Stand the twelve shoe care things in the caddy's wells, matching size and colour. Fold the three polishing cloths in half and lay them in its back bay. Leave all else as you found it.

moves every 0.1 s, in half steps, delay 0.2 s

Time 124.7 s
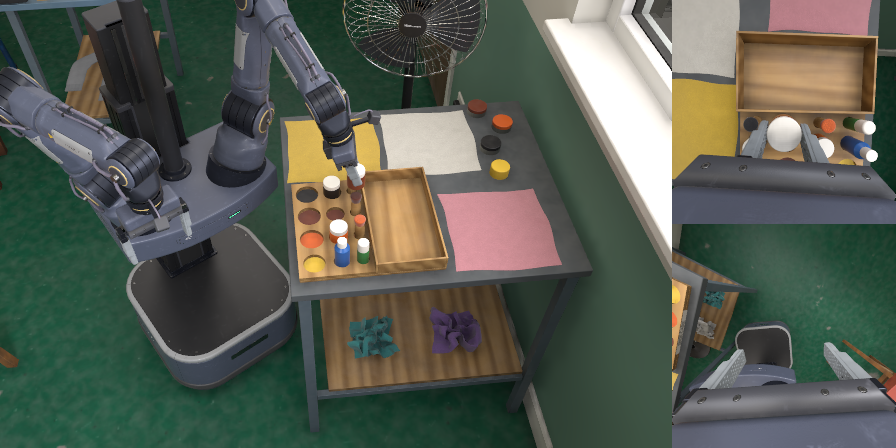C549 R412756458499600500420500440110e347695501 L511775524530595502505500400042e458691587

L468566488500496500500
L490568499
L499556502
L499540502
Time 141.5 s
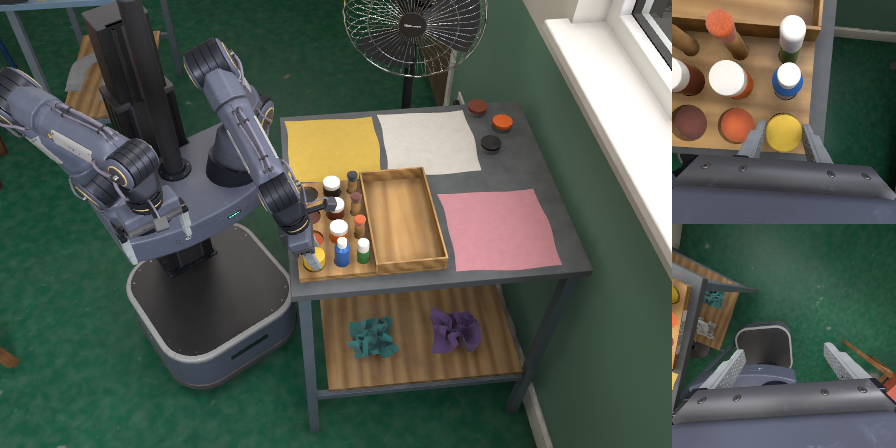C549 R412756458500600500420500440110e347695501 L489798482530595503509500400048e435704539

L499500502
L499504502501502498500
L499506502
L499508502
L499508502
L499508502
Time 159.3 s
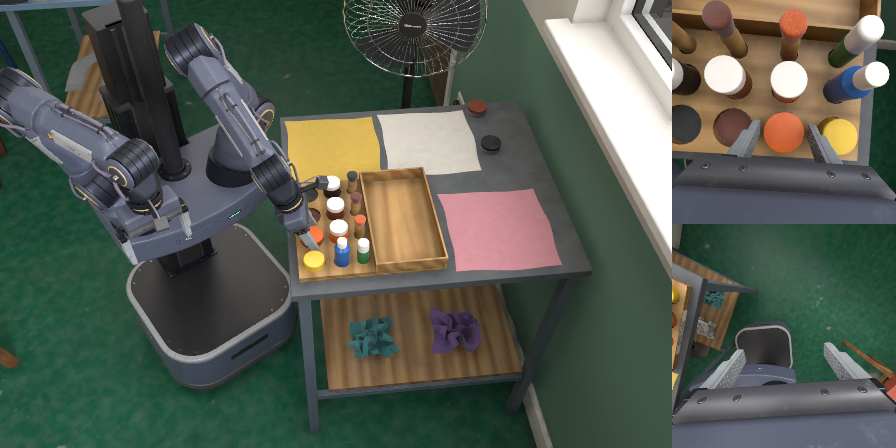C549 R412756458500600500420500440110e347695501 L487801500535594503509500400065e424701548

L495432503
L494416505
L502410513
L515414525500500500503
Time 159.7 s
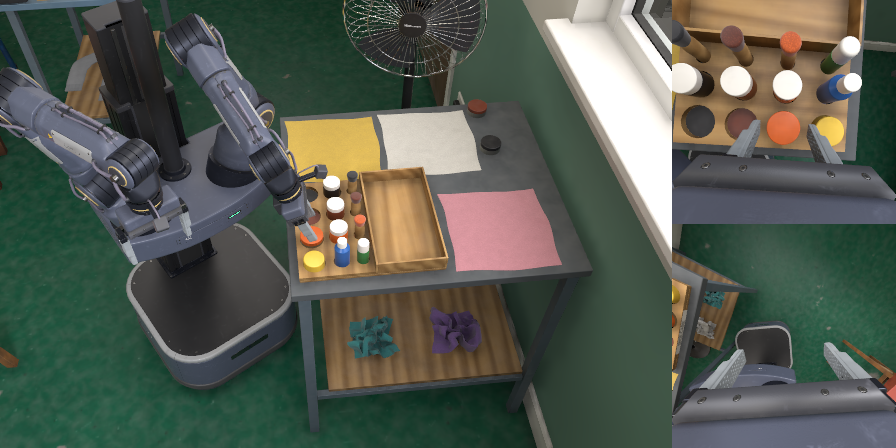C549 R412756458500600500420500440110e347695501 L486790501535594503509500400065e424699553

L538442549e517480547
L557476569499498502500
L566494580
L566498580499498502500
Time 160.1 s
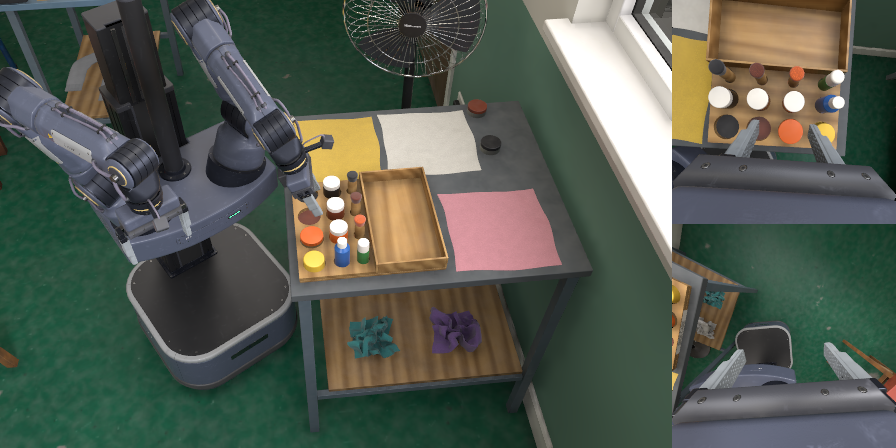C549 R412756458500600500420500440110e347695501 L492776508535594503509500400068e426694564

L568496581500496500500
L566496580502496501500
L564498580
L566498580499498502500
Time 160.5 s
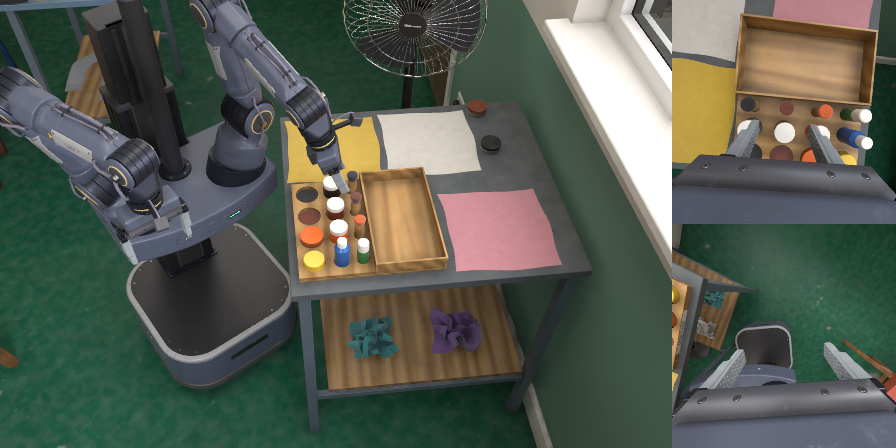C549 R412756458500600500420500440110e347695501 L506775524533594503511499401068e435691574

L568496579499496502500
L566496578
L566496580500498500500
L564498580499498502500
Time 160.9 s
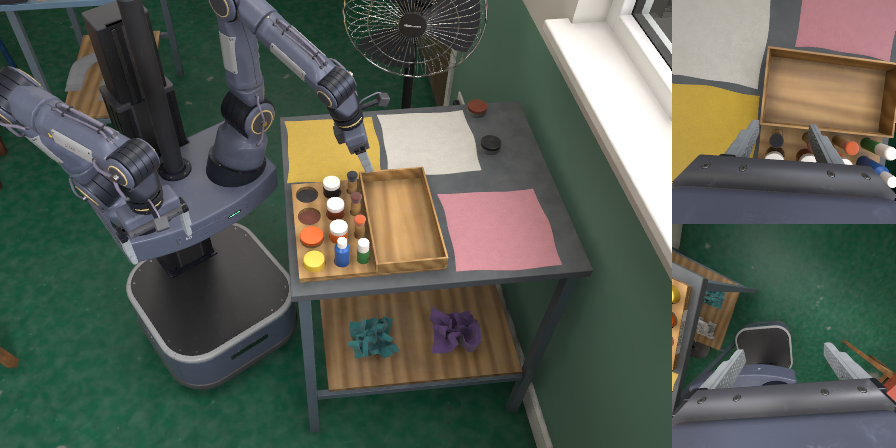C549 R412756458500600500420500440110e347695501 L523775543531595503513499401068e447690584

L565498578
L566498578502496501500e545510538
L566500580502496501500e551512546
L566502580499496502500e554518556
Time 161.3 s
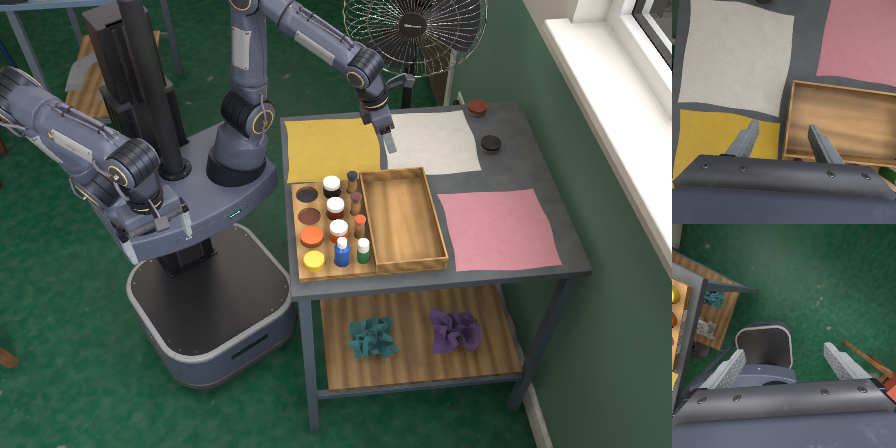C549 R412756458500600500420500440110e347695501 L538774559530595504515500401068e456691592

L563502577
L563502577500498500500
L565500578500498500500e558540578
L566502580499496502500e557544567
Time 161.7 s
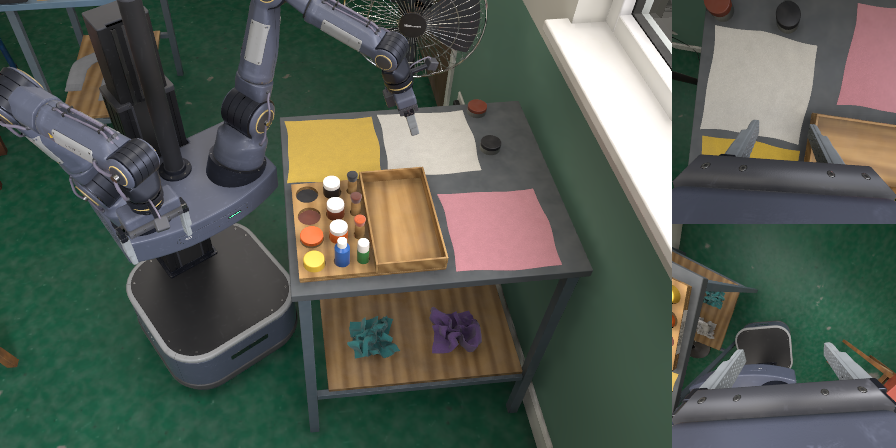C549 R412756458500600500420500440110e347695501 L551775574528596504516499401068e465694602

L565504578e553544553
L565504578501498502500e552546549
L565502578e550548542
L565502578500498500500e548550535
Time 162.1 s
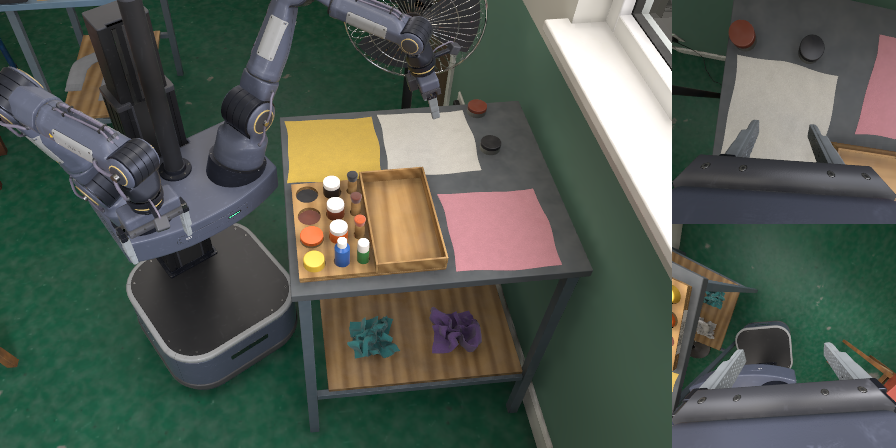C549 R412756458500600500420500440110e347695501 L566776591527596504518499402068e478704616

L564502580500496500500e550552527
L565502576e553554520
L566510572500498500500e559560513
L568520566500498500500e563566506
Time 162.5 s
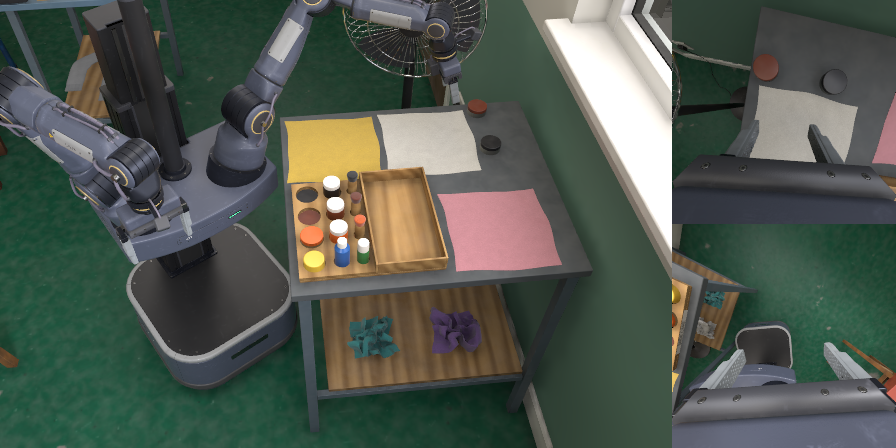C549 R412756458500600500420500440110e347695501 L583777609525597505520500402068e492718625

L561532547500498500500e561564499
L554540529e555558489
L542538514
L529528509
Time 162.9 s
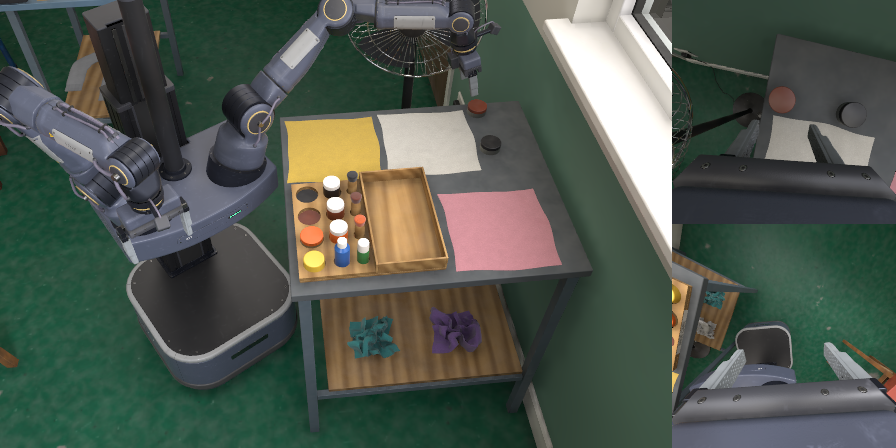C549 R412756458500600500420500440110e347695501 L596784620524597504521499402068e505732625

L513512504
L503502503
hold
hold
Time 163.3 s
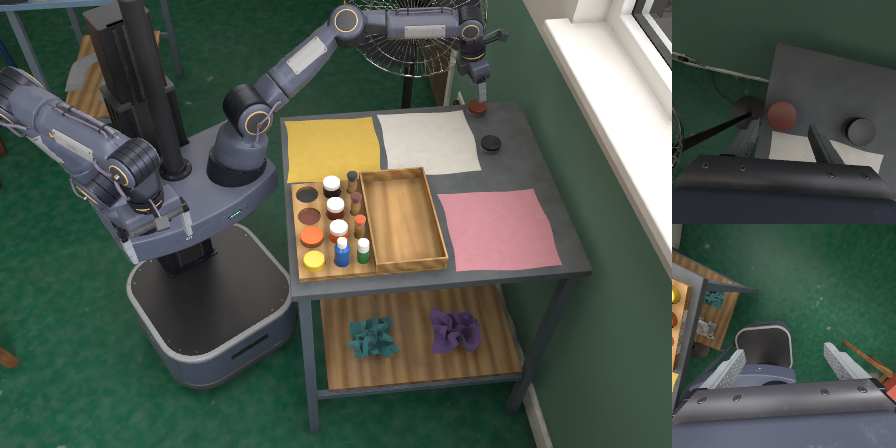C549 R412756458499600500420500440110e347695501 L601788621524597505521499402068e508736623

hold
hold
L496496499
L495494496
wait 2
L498498501
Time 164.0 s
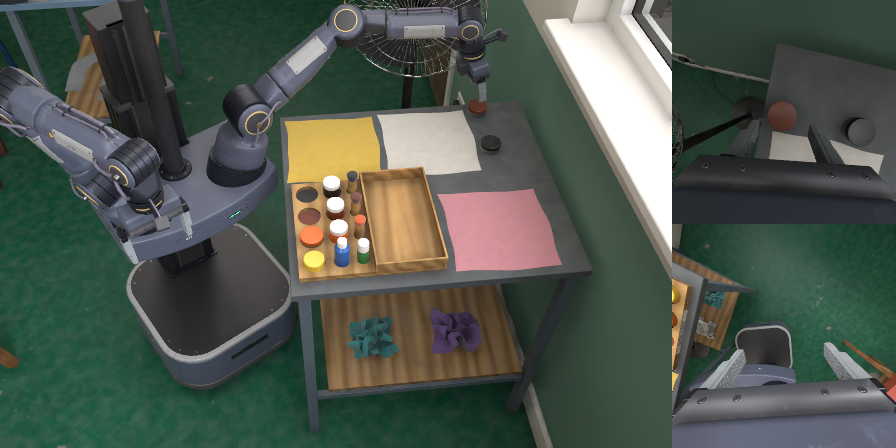C549 R412756458499600500420500440110e347695501 L601788620525597505521499402068e508736623

hold
L498502501
L499510502
L503520503
L505530504502500501500
L507536504
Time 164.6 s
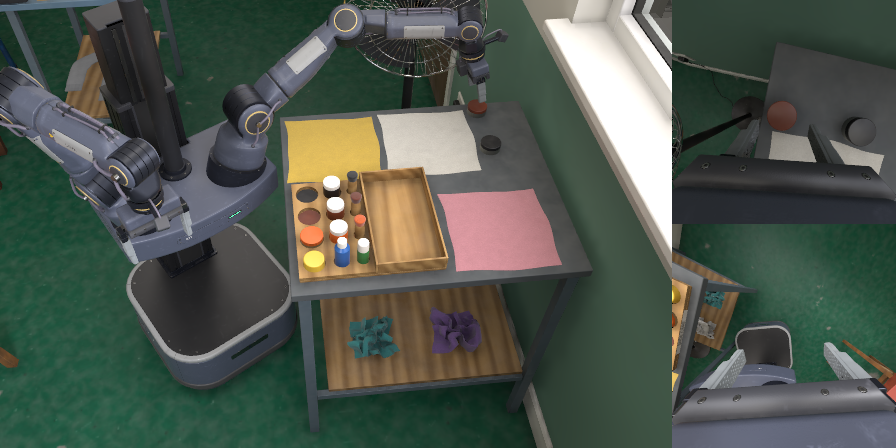C549 R412756458499600500420500440110e347695501 L601790621525597505521499402068e509737624

L507538504
L507536504
L505532504
L503528503
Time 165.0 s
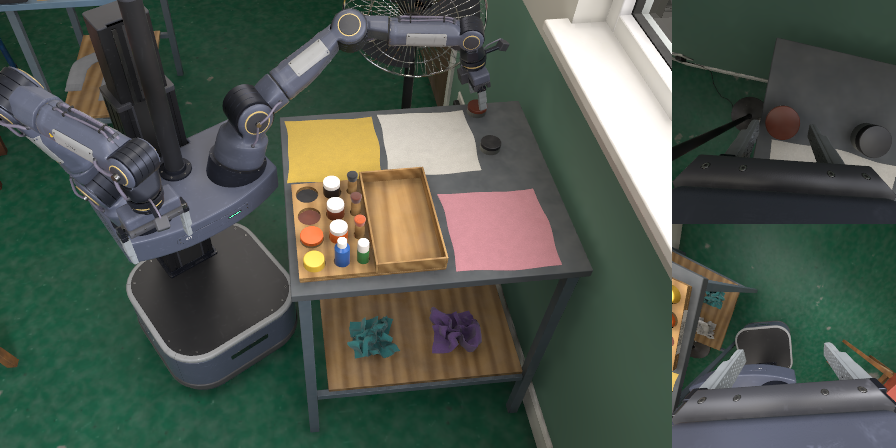C549 R412756458499600500420500440110e347695501 L603797621524597506521500402068e510740624

L501518502
L501510502
hold
L498498499
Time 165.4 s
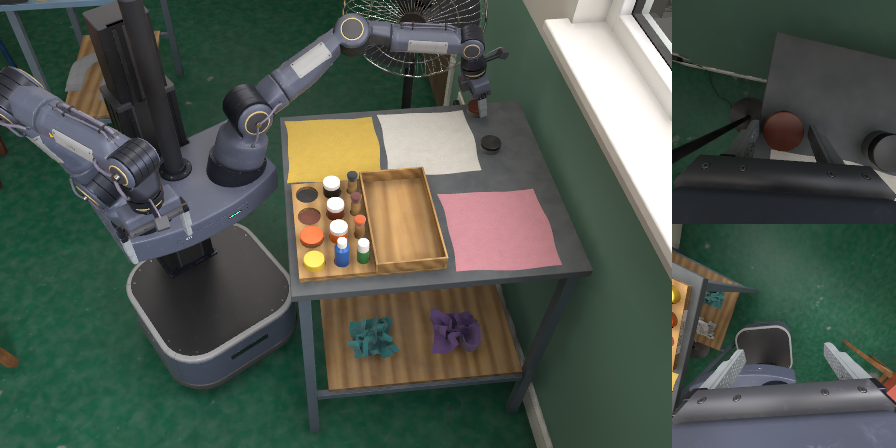C549 R412756458499600500420500440110e347695501 L604803622524597506521500402068e512744624

hold
hold
L498498501500498500495
hold
